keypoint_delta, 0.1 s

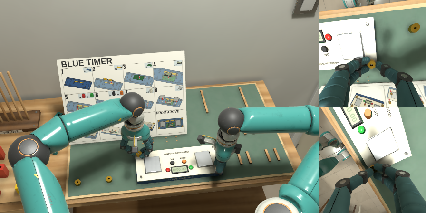R 199 932 580, 1 100 2, 28 -2 96, 0, tips 0 -7 142, 12 10 145, -12 9 145. L -66 936 635, 3 100 0, -100 3 2, 12, tips 0 15 145, 12 -14 147, -12 -15 146. Base. Camera 985, 1 74 67, 100 -1 0

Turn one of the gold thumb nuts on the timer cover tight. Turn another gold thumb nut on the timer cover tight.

R500500500500500500500500500t500516492i500485493m500485493 L501500502511499502487500493t500474485i500522489m500522490 B500500500
